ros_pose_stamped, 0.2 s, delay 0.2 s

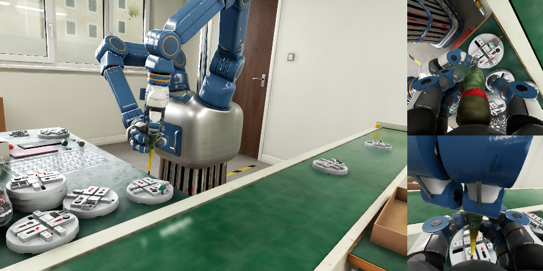R 465 282 139, 34 94 -10, 94 -33 5, 14, tips 0 -20 115, 15 20 117, -15 14 117. L 467 292 191, 1 -10 -99, 61 79 -8, 36, tips 0 30 116, 15 -29 117, -15 -28 117. Camera 929 907 360, -71 -66 -24, -69 72 8
right_pose: {position: {x: 0.4655, y: 0.2815, z: 0.1391}, orientation: {x: -0.597, y: -0.441, z: -0.556, w: 0.373}}
right_gripper: {position: 0.0141}
right_thumb: {thumb_x: 0.0000, thumb_y: -0.0195, thumb_z: 0.1148}
right_index: {index_x: 0.0151, index_y: 0.0201, index_z: 0.1171}
right_middle: {middle_x: -0.0152, middle_y: 0.0143, middle_z: 0.1171}
left_pose: {position: {x: 0.4669, y: 0.2922, z: 0.1910}, orientation: {x: 0.320, y: 0.946, z: -0.048, w: 0.019}}
left_gripper: {position: 0.0364}
left_thumb: {thumb_x: 0.0000, thumb_y: 0.0303, thumb_z: 0.1156}
left_index: {index_x: 0.0153, index_y: -0.0292, index_z: 0.1170}
left_middle: {middle_x: -0.0152, middle_y: -0.0281, middle_z: 0.1168}

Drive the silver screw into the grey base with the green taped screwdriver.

right_pose: {position: {x: 0.4654, y: 0.2816, z: 0.1394}, orientation: {x: -0.597, y: -0.441, z: -0.556, w: 0.373}}
right_gripper: {position: 0.0000}
right_thumb: {thumb_x: 0.0000, thumb_y: -0.0063, thumb_z: 0.1076}
right_index: {index_x: 0.0149, index_y: 0.0061, index_z: 0.1101}
right_middle: {middle_x: -0.0134, middle_y: -0.0017, middle_z: 0.1061}
left_pose: {position: {x: 0.4667, y: 0.2923, z: 0.1911}, orientation: {x: 0.320, y: 0.946, z: -0.048, w: 0.019}}
left_gripper: {position: 0.0256}
left_thumb: {thumb_x: 0.0000, thumb_y: 0.0242, thumb_z: 0.1156}
left_index: {index_x: 0.0153, index_y: -0.0232, index_z: 0.1170}
left_middle: {middle_x: -0.0152, middle_y: -0.0223, middle_z: 0.1169}
